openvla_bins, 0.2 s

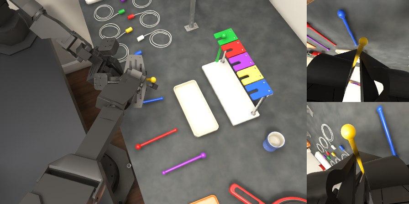R -44 -72 836, 6 -14 99, -1 99 14, 7. L -102 -81 860, 69 48 54, 23 -86 46, 7. Camera 831, -8 -43 -90

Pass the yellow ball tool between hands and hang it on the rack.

128 128 128 128 128 128 0 128 128 128 128 128 128 0
